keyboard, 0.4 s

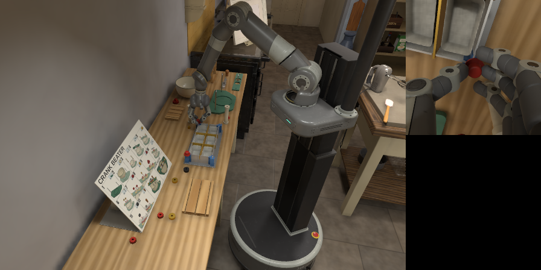R -15 955 1401, -6 100 0, -100 -6 -5, 17, tips 0 -19 174, 30 12 176, 0 22 178, -30 11 176. Base. Camera 1036, 1 61 79, 100 -1 0

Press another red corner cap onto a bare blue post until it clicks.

> r12 s1 x1 index 0 1 1 ring 0 1 1
